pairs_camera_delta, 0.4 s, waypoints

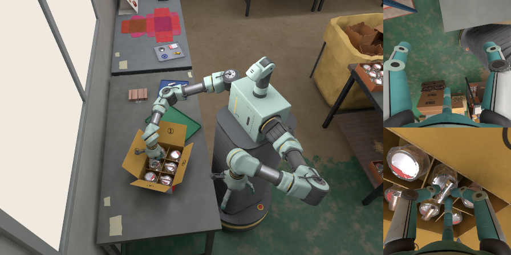R -215 192 1678, 1 61 79, 24 -77 60, 21, tips 0 -24 146, 12 10 143, -12 11 143. L 173 267 1197, 1 62 78, -45 -70 56, 142, tips 0 82 147, 71 -41 147, -71 -41 147. Base. Camera 2345, -1 -62 -78

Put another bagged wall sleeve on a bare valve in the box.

R: position x=+0 y=+6 z=+7 rotation rx=-0.5 ry=-0.3 rz=+0.2 grip=-15 thumb thumb_x=+0 thumb_y=+9 thumb_z=-3 index index_x=-2 index_y=-5 index_z=-1 middle middle_x=+1 middle_y=-4 middle_z=-2 | L: position x=+0 y=+0 z=+0 | base forward=+0 left=+0 turn_left=+0.0
